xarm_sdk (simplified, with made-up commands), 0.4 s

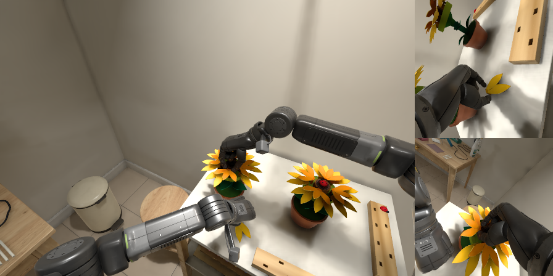R 463 -213 993, -7 11 -99, 68 73 3, 5, tips 15 33 124, 16 61 125, 6 44 75, -10 40 66, -21 39 60. L 366 -220 827, 29 -1 -96, -5 100 -3, 13, tips 15 -27 125, 15 -66 126, 6 -44 74, -10 -41 66, -22 -39 59. Base. Head -16 39. Camera 77 -27 1464, 74 -21 -64, -28 -96 0
right.set_servo_cartesian([463.4, -212.5, 993.2, 178.2, -7.2, 137.6])
right.set_gripper_position(44)
right.move_thumb(15.2, 32.6, 124.1)
right.move_index(15.6, 61.2, 125.3)
right.move_middle(6.1, 43.8, 74.6)
right.move_ring(-9.9, 40.1, 66.3)
right.move_little(-21.1, 39.1, 59.5)
left.set_servo_cartesian([365.5, -220.2, 826.9, -178.1, 16.9, -176.4])
left.set_gripper_position(112)
left.move_thumb(14.6, -27.2, 124.6)
left.move_index(15.0, -66.0, 125.5)
left.move_middle(6.4, -43.7, 73.9)
left.move_ring(-9.9, -40.8, 65.6)
left.move_little(-21.8, -39.1, 59.1)
base.move(0.0, 0.0, 0.0)
head.move(-16.1, 39.1)

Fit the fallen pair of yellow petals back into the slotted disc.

right.set_servo_cartesian([462.3, -211.9, 989.3, 178.1, -7.2, 137.6])
right.set_gripper_position(41)
right.move_thumb(15.1, 32.7, 124.0)
right.move_index(15.5, 61.6, 125.4)
right.move_middle(6.0, 43.0, 74.5)
right.move_ring(-10.1, 40.9, 65.9)
right.move_little(-21.3, 39.1, 59.1)
left.set_servo_cartesian([365.5, -220.1, 827.0, -178.1, 16.8, -176.4])
left.set_gripper_position(114)
left.move_thumb(14.7, -27.0, 124.7)
left.move_index(14.8, -66.4, 125.5)
left.move_middle(6.3, -43.6, 73.9)
left.move_ring(-9.9, -40.8, 65.8)
left.move_little(-21.3, -39.0, 58.5)
